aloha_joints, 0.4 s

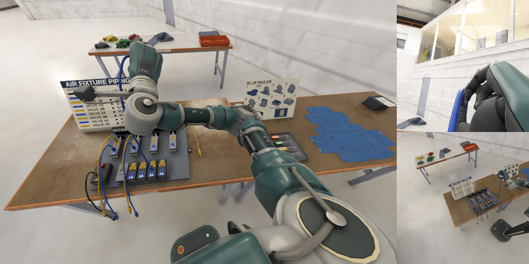R joints 68 25 -63 125 -28 -99 86, 578 -30 1398, 94 3 -33, 31 -43 85, 1, tips 20 35 106, 18 59 108, 7 43 65, -10 41 59, -20 37 55. Torso joints 846. Base. Head -23 50. Camera 124 -34 1562, 59 -24 -77, -39 -92 0
[1.186, 0.437, -1.102, 2.182, -0.492, -1.732, 1.509, 0.01, 0.020, 0.035, 0.106, 0.018, 0.059, 0.108, 0.007, 0.043, 0.065, -0.010, 0.041, 0.059, -0.020, 0.037, 0.055, 0.846, 0.000, 0.000, 0.000, -0.398, 0.880]

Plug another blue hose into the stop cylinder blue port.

[1.187, 0.434, -1.103, 2.180, -0.492, -1.734, 1.508, 0.00, 0.021, 0.057, 0.090, 0.023, 0.037, 0.092, 0.007, 0.043, 0.066, -0.010, 0.040, 0.058, -0.019, 0.037, 0.056, 0.846, -0.009, -0.034, 0.023, -0.397, 0.878]
